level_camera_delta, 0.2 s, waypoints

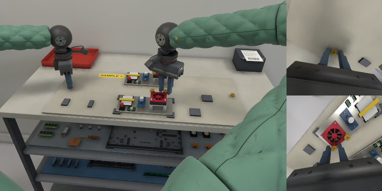R 86 494 741, 1 100 0, -82 1 58, 24. L -313 546 861, 0 100 0, 27 0 -96, 28. Camera 569, 0 58 82, 100 -1 0

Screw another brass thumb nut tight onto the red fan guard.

R500500501500395500499 L499500500
